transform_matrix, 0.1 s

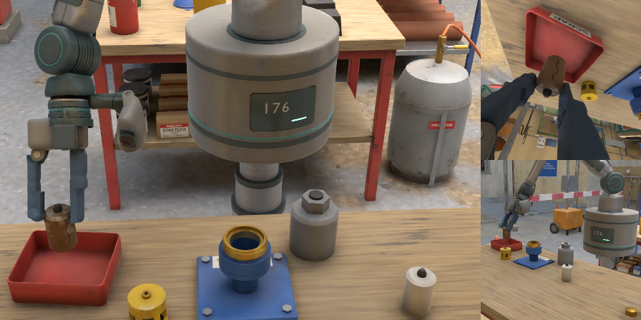R 475 -455 127, 53 -12 -84, 22 98 0, 43. Camera 1311 -430 721, -82 24 -53, 28 96 0
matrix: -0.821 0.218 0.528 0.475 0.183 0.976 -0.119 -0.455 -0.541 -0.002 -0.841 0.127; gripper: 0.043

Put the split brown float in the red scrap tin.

matrix: -0.821 0.217 0.528 0.475 0.182 0.976 -0.118 -0.455 -0.541 -0.001 -0.841 0.118; gripper: 0.038
